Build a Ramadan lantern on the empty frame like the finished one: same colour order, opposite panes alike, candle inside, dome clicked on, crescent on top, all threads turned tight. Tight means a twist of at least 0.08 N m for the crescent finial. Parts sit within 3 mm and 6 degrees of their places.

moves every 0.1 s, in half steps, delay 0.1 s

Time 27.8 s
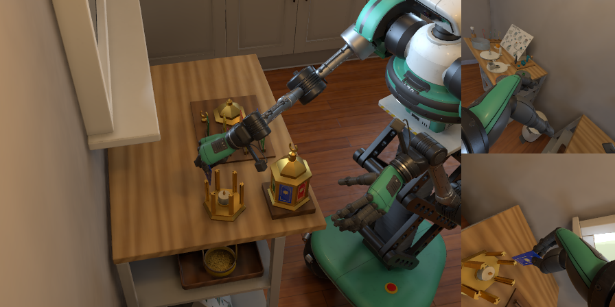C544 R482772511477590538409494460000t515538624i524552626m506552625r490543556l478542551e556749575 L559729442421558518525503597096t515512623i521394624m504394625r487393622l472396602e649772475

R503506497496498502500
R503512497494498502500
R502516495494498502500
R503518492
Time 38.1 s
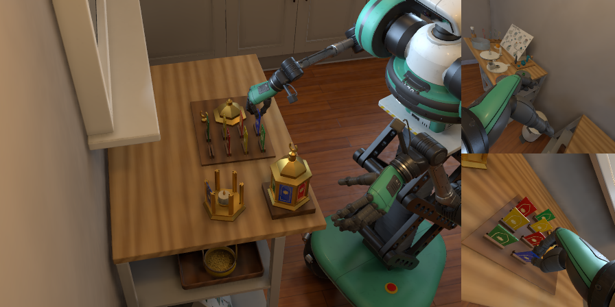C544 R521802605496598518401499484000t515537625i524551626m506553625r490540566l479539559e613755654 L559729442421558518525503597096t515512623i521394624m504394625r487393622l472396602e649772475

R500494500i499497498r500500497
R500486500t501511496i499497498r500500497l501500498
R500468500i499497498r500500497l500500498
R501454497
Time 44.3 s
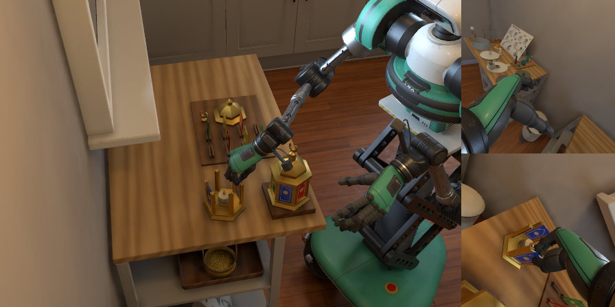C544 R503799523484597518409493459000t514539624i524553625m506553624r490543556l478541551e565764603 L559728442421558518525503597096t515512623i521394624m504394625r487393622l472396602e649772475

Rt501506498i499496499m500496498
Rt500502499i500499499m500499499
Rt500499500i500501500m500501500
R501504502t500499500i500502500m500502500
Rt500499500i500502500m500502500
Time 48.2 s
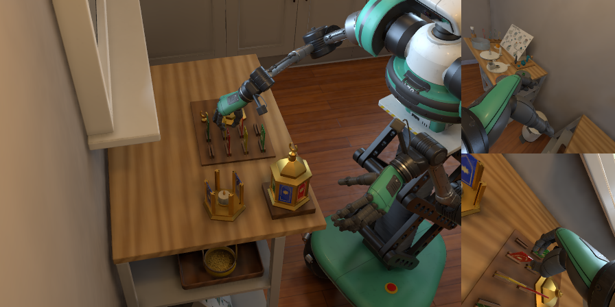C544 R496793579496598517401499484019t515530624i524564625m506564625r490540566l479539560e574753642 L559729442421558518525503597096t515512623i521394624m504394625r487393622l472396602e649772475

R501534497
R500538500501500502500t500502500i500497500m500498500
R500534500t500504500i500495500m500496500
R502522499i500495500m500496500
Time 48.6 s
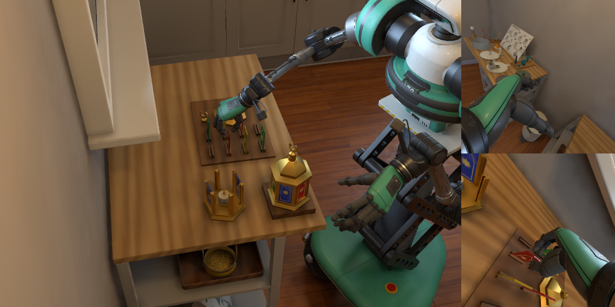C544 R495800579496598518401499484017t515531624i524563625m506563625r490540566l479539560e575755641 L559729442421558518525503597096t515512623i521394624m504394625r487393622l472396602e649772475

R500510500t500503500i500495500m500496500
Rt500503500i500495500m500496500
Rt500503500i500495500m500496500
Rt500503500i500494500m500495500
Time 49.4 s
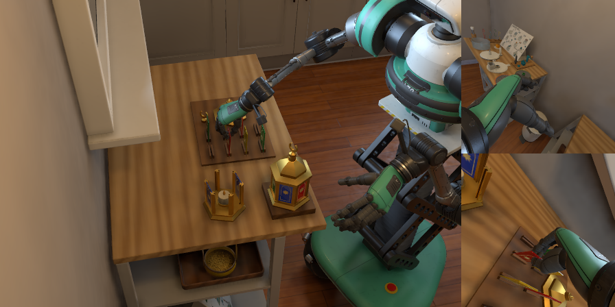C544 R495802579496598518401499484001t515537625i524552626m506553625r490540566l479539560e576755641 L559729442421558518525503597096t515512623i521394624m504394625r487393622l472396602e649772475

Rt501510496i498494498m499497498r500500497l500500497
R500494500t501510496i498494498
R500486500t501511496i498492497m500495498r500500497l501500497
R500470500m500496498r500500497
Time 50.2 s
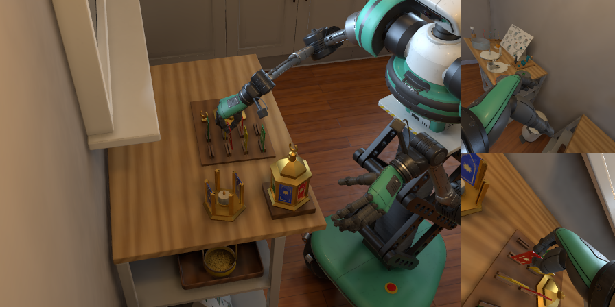C544 R495791577495598518402498481000t515538624i523551626m506553625r490540560l479540554e573753641 L559728442421558518525503597096t515512623i521394624m504394625r487393622l472396602e649772475

R499422440505470502500
R500432420506460504500
R499442403507452506500r499501499l500501499
R499454392507446506500
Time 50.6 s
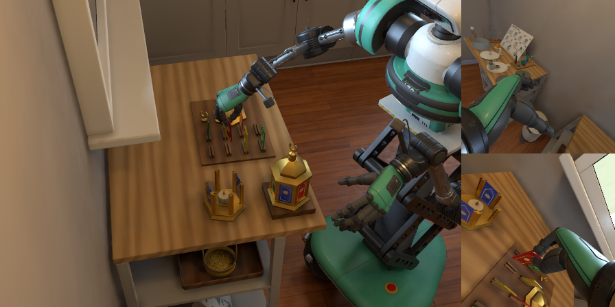C544 R495776564488597520409497458000t515538624i523551626m506553625r491541557l479540552e564750634 L559728442421558518525503597096t515512623i521394624m504394625r487393622l472396602e649772475

R500462385508442508500
R499470383506440508500r500501499l500501499
R499480383504440509500
R499490383503440512500
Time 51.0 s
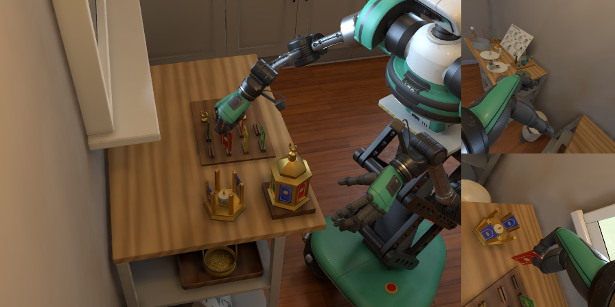C544 R495769543476595519430497429000t515538624i523551626m506553625r490542557l478541552e558750624 L559729442421558518525503597096t515512623i521394624m504394625r487393622l472396602e649772475

R500498385501440513500
R500508394500444511500
R500516407499450509500
R500520426499460507500
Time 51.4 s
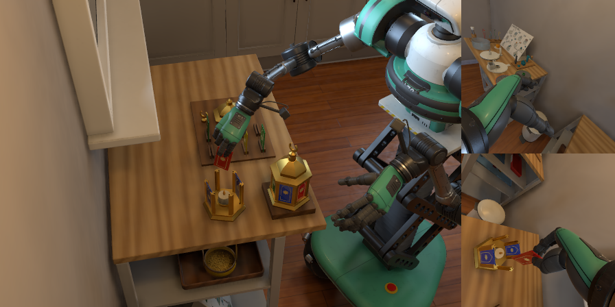C544 R494768517461592507470495405000t515538624i523551626m506553625r490542556l478542551e552749608 L559729442421558518525503597096t515512623i521394624m504394625r487393622l472396602e649772475

R499520446498470505500
R500516468497482503500
R501514482499490503500
hold
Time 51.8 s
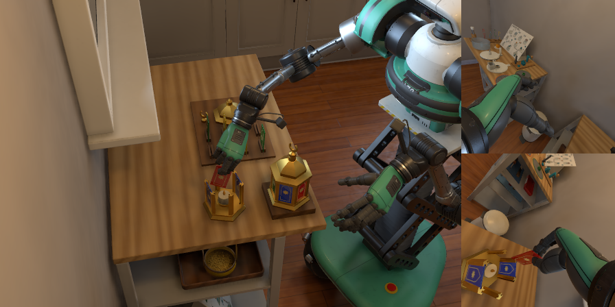C544 R494771506457590499488493401000t515538624i523551626m506553625r490542556l478542551e552749603 L559729442421558518525503597096t515512623i521394624m504394625r487393622l472396602e649772475

hold
hold
hold
R500500500
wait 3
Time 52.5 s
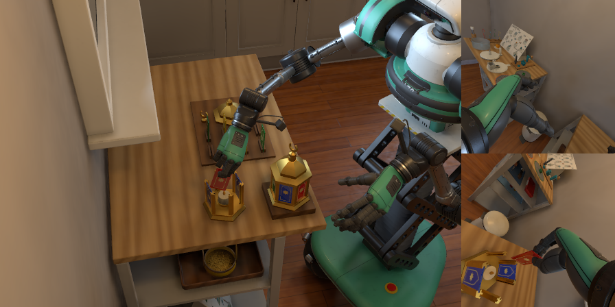C544 R494772506457590499489493401000t515538624i523551626m506553625r490542556l478542551e552750603 L559729442421558518525503597096t515512623i521394624m504394625r487393622l472396602e649772475

R502502499497502499500
R504504498496502500500
R507508497494504500500
R508512499493504503500
R508516499494504502500
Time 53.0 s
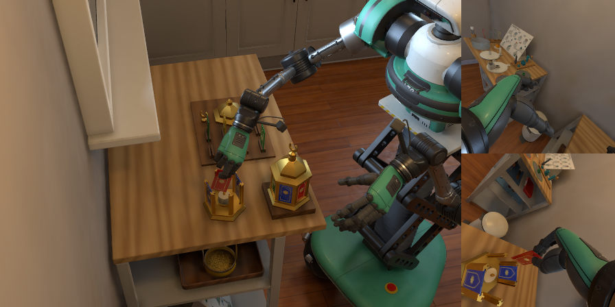C544 R495773505457590496487490401000t515538624i523551626m506553625r490542556l478542551e553751604 L559729442421558518525503597096t515512623i521394624m504394625r487393622l472396602e649772475

R511518500t501510497m500495498
R511512500
R510510502
R508506503
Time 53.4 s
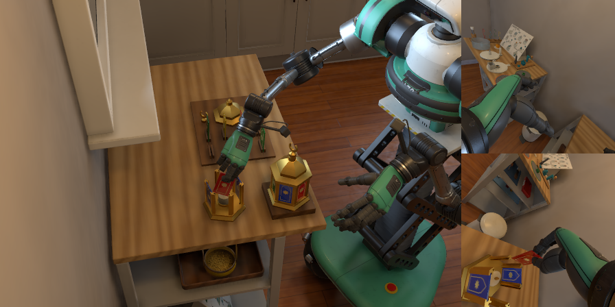C544 R497776505456590495486488402000t515538624i523551626m507552625r490542556l478542551e555753606 L559729442421558518525503597096t515512623i521394624m504394625r487393622l472396602e649772475

R504506505499500498500
R496506502499500492500
R489510500498500486500
R482512499498500479500
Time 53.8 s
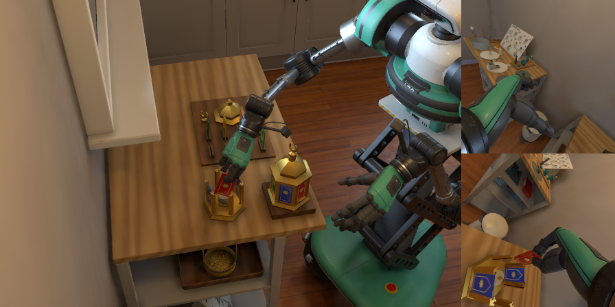C544 R497778506458591495486488402000t515538624i523552626m507552625r490542556l478542551e555753606 L559728442421558518525503597096t515512623i521394624m504394625r487393622l472396602e649772475

R477512501497500477500
R480512504498500479500
R484512504499500483500
R492510501
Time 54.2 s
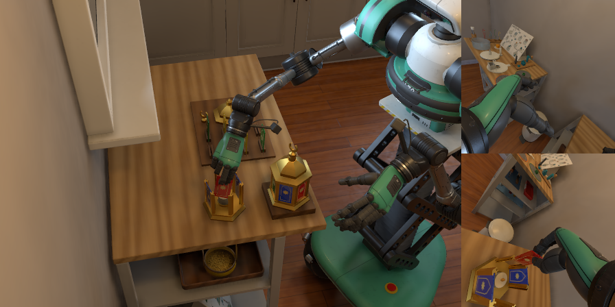C544 R493780506473596493484488402000t514538624i523551626m507552625r490542556l478542551e553751602 L559728442421558518525503597096t515512623i521394624m504394625r487393622l472396602e649772475

hold
hold
hold
hold
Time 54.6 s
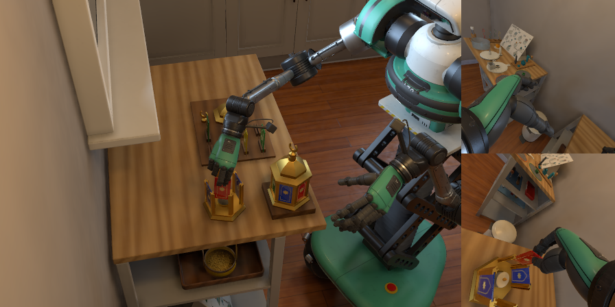C544 R493781506475597493484489402000t514538624i523551626m507553625r490542556l478542551e553751601 L559729442421558518525503597096t515512623i521394624m504394625r487393622l472396602e649772475

R498506501498500496500
R496514502498500494500
R496530502498500494500
R496544500500502494500
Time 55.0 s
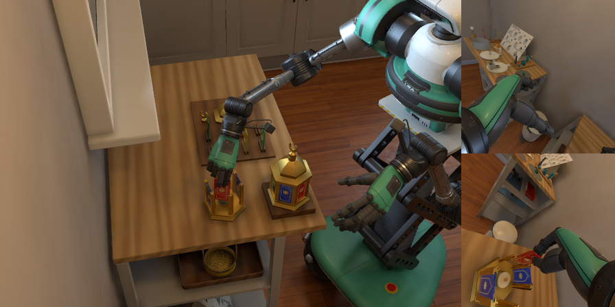C544 R492784506478597492484488402000t514538624i523551626m507553625r490542556l478542551e553751601 L559728442421558518525503597096t515512623i521394624m504394625r487393622l472396602e649772475

R496556502
R498556501499500498500
R501550502t502510497i500495498m499494497
R503538501
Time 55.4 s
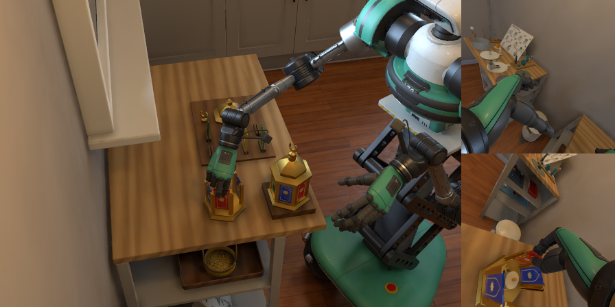C544 R491795506480598492483489402000t514538624i523551626m507553625r490542556l478542551e555754599 L559729442421558518525503597096t515512623i521394624m504394625r487393622l472396602e649772475

R503526501
R501514502
R501506502
R501504502
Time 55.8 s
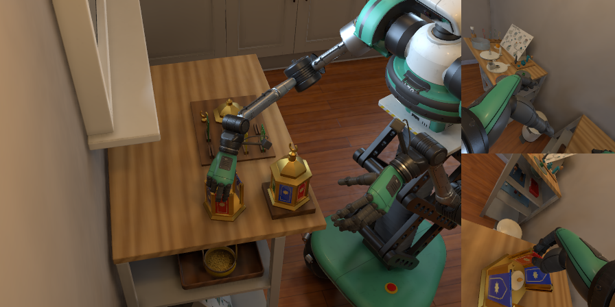C544 R491799506480598492483488402000t514538624i525551626m506553625r490542556l478542551e556755599 L559728442421558518525503597096t515512623i521394624m504394625r487393622l472396602e649772475

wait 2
Rt501505498i499498499m500497498
Rt499500500i500500501m500499500
Rt500499500i500501500m500501500
Rt500498500i500501500m500502500
R500500500t501498500i500502500m500502500
Rt500497500i500503500m500503500
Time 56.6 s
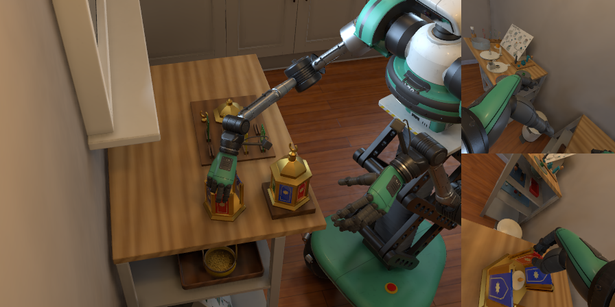C544 R491799506480598492483489402002t514537624i525553626m506555625r490542556l478542551e556755599 L559729442421558518525503597096t515512623i521394624m504394625r487393622l472396602e649772475

Rt500493500i500511500m500508500r500500503l501498502
Rt500495500i499509499r500499504l500499503
Rt501497500r500497504l500498506
Rr500499505l500500504
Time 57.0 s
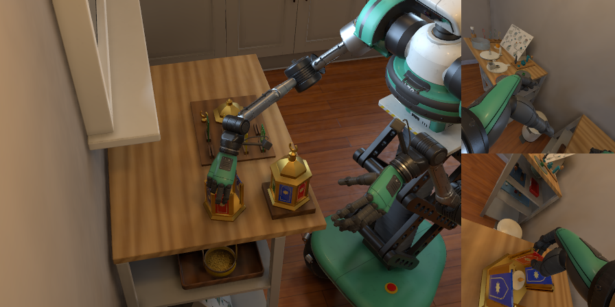C544 R491799506480598492483489402016t514531624i524562625m507562625r490542559l478540554e556755599 L559728442421558518525503597096t515512623i521394624m504394625r487393622l472396602e649772475

Rr500499505l500500502
R500496500r500500504l500500502
R500490500
R500482500r500500502
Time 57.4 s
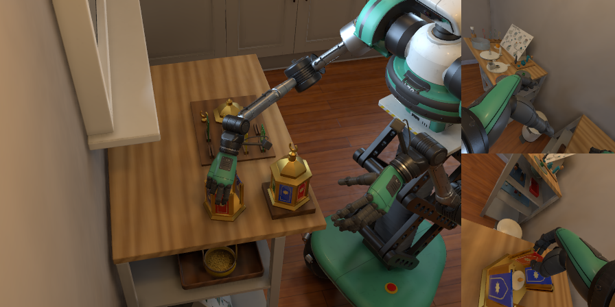C544 R491799506480598492483489402017t515530624i524563625m507563625r490540564l478540557e556755599 L559729442421558518525503597096t515512623i521394624m504394625r487393622l472396602e649772475

R500472504r500500501l501500501
R501466508500502500500
R503460518501508502500t500499500m500501500
R507460534504514505500l500499501
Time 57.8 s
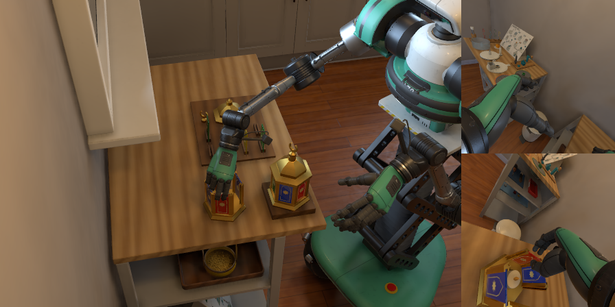C544 R491794507480598492482488402017t515530624i524563625m507563625r490540566l479540559e555754600 L559729442421558518525503597096t515512623i521394624m504394625r487393622l472396602e649772475

R511464558505522507500
R516472580506532508500
R518480601509540511500
R521486615510544513500
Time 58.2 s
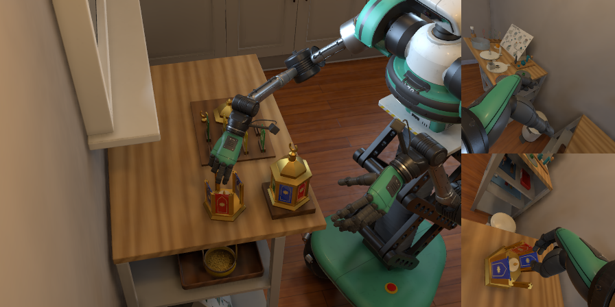C544 R494786521474596500465490407019t515530624i524563625m507564625r490540566l478539560e558755617 L559729442421558519525503597096t515512623i521394624m504394625r487393622l472396602e649772475

R520490622512546513500
R521494623513548512500
R521498625515550511500
R521500625517550510500
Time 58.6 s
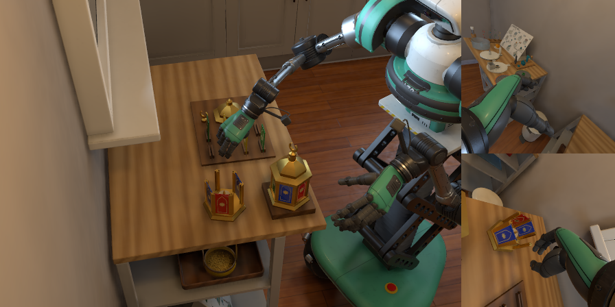C544 R498784546468593517437492423019t515529624i524563625m507564625r490540566l478539560e566753635 L559728442421558519525503597096t515512623i521394624m504394625r487393622l472396602e649772475

R520502626516550508500
R520506626518550508500
R518510627519548505500
R516514623519548505500e518468543
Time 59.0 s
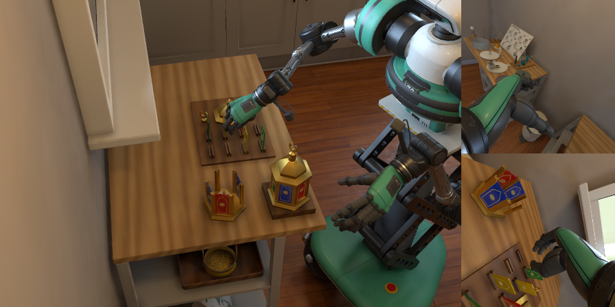C544 R502785570471589535416494445019t515529624i524563625m507564625r490540566l478539560e571749644 L559728442421558519525503597096t515512623i521394624m504394625r487393622l472396602e649772475

R516518612519544503500
R514522598516538502500
R510524578513530501500
R508524555511522500500
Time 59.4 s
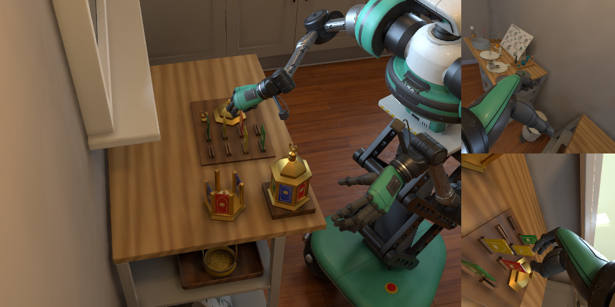C544 R506789595483583553403497475019t515529624i524563625m507564625r490540566l478539560e576742653 L559729442421558519525503597096t515512623i521394624m504394625r487393622l472396602e649772475

R506522534506514500500
R502518516
R500512506
hold
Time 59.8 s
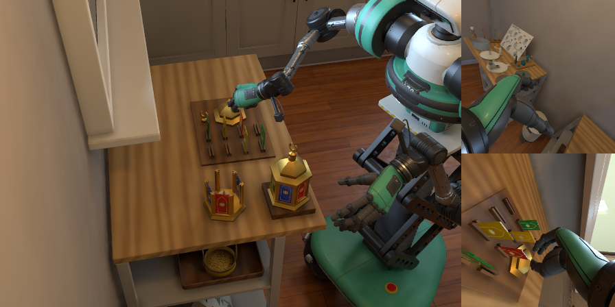C544 R507793602488582557402497483019t515529624i524563625m507564625r490540566l478539560e577742654 L559729442421558518525503597096t515512623i521394624m504394625r487393622l472396602e649772475

hold
hold
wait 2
R500510500499502498500
R499522503
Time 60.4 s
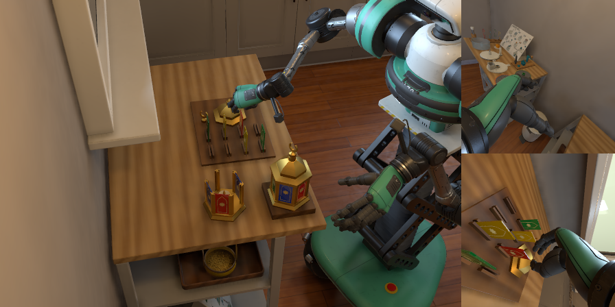C544 R507793602488582557401498483019t515529624i524563625m507564625r490540566l478539560e577742654 L559728442421558518525503597096t515512623i521394624m504394625r487393622l472396602e649772475

R497536503498500496500
R499542503t500502500i500499500m500497500
R499534503t500504500i500497500m500495500
R501522502t500504500
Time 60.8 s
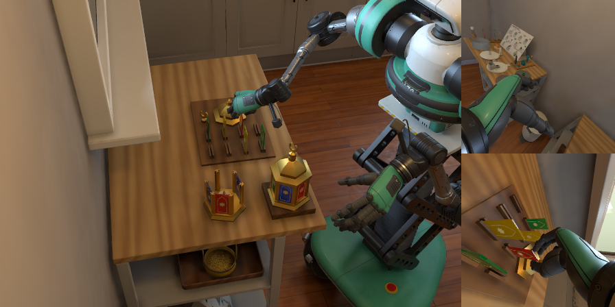C544 R507801602490582556401500483017t515530624i524563625m507562625r490540566l478539560e578745652 L559729442421558518525503597096t515512623i521394624m504394625r487393622l472396602e649772475

Rt500504500i500497500m500495500
Rt500503500i500496500m500495500
Rt500503500m500495500
Rt500503500i500496500m500495500
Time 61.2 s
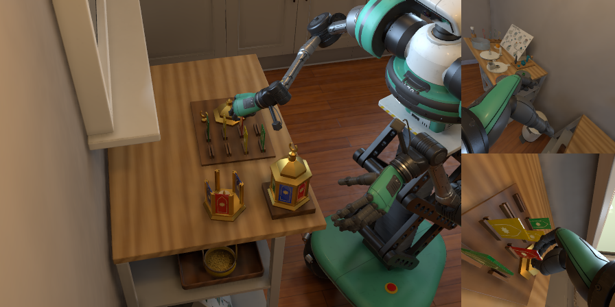C544 R507803602490582556401499483006t515535624i524558625m507555625r490540566l478539560e579746652 L559728442421558518525503597096t515512623i521394624m504394625r487393622l472396602e649772475

Rt500504500i500496500m500495500
Rt500504500i500496500
Rt500499500i500496500m500500499
R500500500t500502499i500501500m499498499
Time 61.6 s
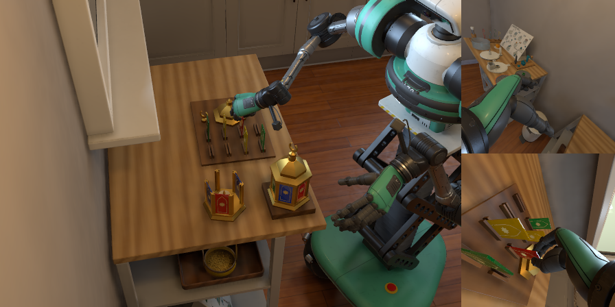C544 R507803602490582556401499483001t515537625i524553625m507552626r490540566l478539560e579746652 L559729442421558518525503597096t515512623i521394624m504394625r487393622l472396602e649772475

Rt501507498i499499499m499496498r500500499l501500499
R500494500t501512497i499498499m499494498r500500497l501500497
R500486500t501512496i499496498m500493497
R500470500r500500497l501500497
